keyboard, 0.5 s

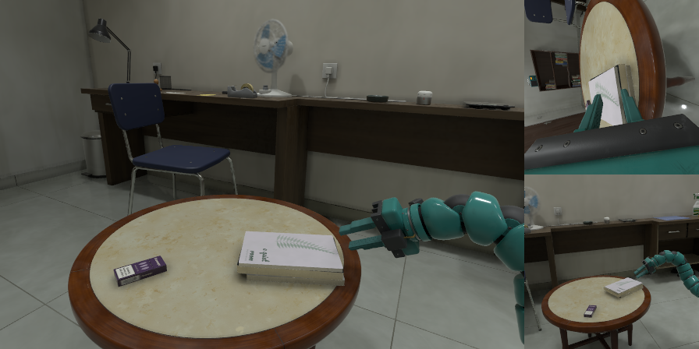R 197 321 579, -74 50 46, 57 82 2, 34. Camera 852, 1 30 95, 100 -3 0

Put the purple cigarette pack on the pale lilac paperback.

> a36 r30 s4 i3 q5 l4 x34
